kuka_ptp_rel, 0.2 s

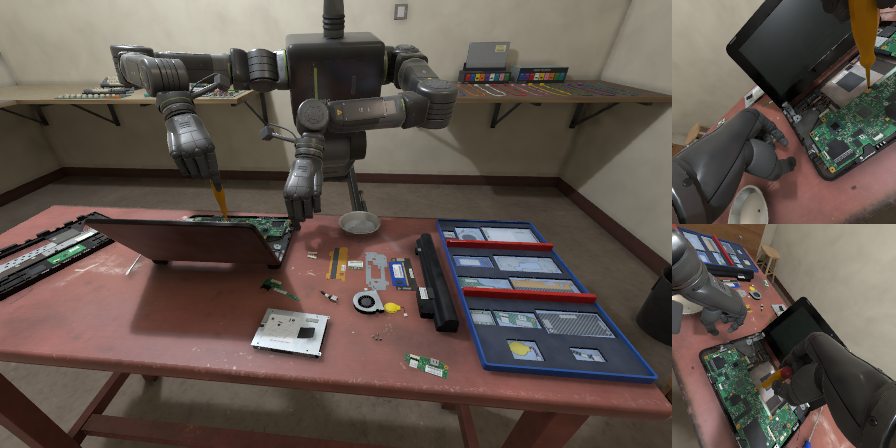R joints 130 78 -119 113 90 -50 19, 495 -325 141, -1 11 -99, 95 31 3, 8, tips 16 30 124, 15 61 126, 7 45 63, -10 43 56, -22 41 51. L joints 90 -2 -90 83 45 -75 70, 521 -161 44, 0 0 -100, -94 34 0, 9, tips 15 -30 125, 15 -64 126, 6 -43 75, -10 -40 66, -21 -39 60. Torso joints 175. Base. Camera 1098 -165 399, -83 12 -54, 16 99 -2

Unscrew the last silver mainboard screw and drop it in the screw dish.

R: PTP_REL {A1 -4.03, A2 -2.44, A3 3.17, A4 -7.85, A5 18.25, A6 -2.66, A7 -29.17}
R: GRIP(0.0)
L: GRIP(9.3)
